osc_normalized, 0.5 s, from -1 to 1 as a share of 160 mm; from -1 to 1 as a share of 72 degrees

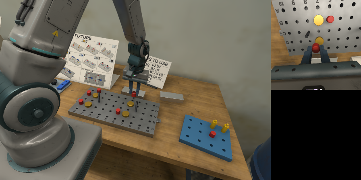R 444 -167 122, 1 0 -100, -1 100 0, 22. Base. Camera -131 -283 552, 80 15 -58, 25 -96 9

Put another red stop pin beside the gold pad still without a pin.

[0.044, 0.285, -0.258, 0.004, 0.000, -0.008, 0.79, 0.000, 0.000, 0.000]
